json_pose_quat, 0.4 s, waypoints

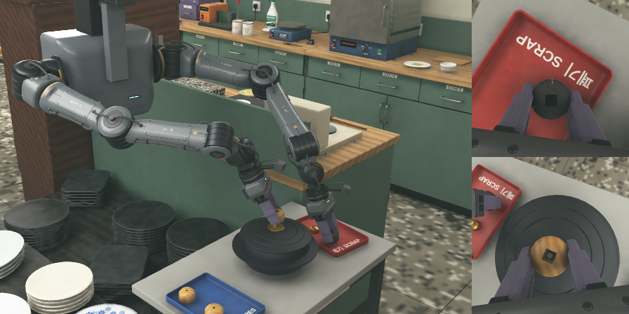R 662 176 159, 37 33 -87, 67 -74 0, 44. L 680 393 28, 35 15 -92, 38 -92 0, 44. Base. Camera 1699 -789 921, -72 57 -39, 62 79 1
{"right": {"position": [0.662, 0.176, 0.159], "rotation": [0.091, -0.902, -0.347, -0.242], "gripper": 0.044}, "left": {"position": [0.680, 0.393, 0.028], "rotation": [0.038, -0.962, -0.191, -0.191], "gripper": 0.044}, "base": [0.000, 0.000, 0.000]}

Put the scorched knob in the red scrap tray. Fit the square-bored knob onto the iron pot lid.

{"right": {"position": [0.662, 0.176, 0.148], "gripper": 0.034}, "left": {"position": [0.680, 0.393, 0.023], "gripper": 0.034}}
